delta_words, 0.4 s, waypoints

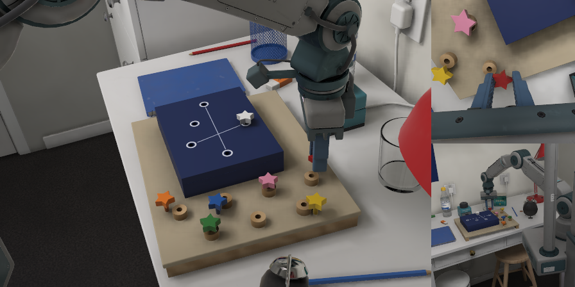R 108 489 578, -1 100 0, 3 0 100, 26. Camera 554, -6 61 79, 100 10 0

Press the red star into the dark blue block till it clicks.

R left 24 up 60 away 4 close 26
